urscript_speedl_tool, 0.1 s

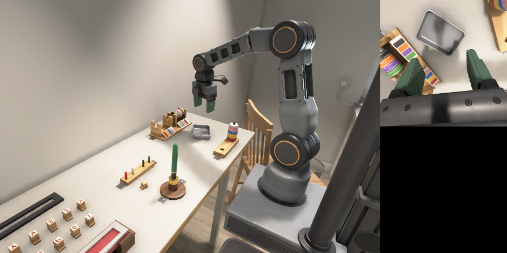R 86 350 926, 9 99 8, 63 0 -77, 66. Base. Camera 494, 3 44 90, 100 -7 0

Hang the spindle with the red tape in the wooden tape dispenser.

speedl(in_tool([0.029, 0.134, 0.003, -0.10, 0.64, 0.29]), a=5)
rq_move(75)
set_base([0.000, 0.000, 0.00])
